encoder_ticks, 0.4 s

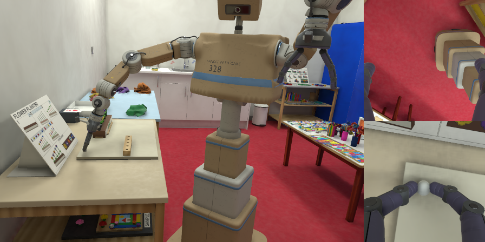R joints 74 41 -124 48 -37 -1 -117, 484 -544 53, 26 -23 -94, -68 -73 0, 12, tips 0 -16 145, 0 13 146. L joints 145 26 -145 76 -83 51 -151, 417 380 474, 0 0 -100, 0 -100 0, 126, tips 0 75 146, 0 -74 147. Torso joints 590. Base. Camera 1304 495 562, -82 -50 -27, -53 85 5
2892,2514,639,2599,1631,2040,712,12,0,-16,145,0,13,146,3698,2348,403,2910,1101,2623,324,126,0,75,146,0,-74,147,590,0,0,2048

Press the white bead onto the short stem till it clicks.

2977,2689,704,2811,1454,1918,940,0,0,-2,139,0,-8,136,3698,2348,403,2910,1101,2623,324,126,0,75,146,0,-74,147,590,0,0,2048
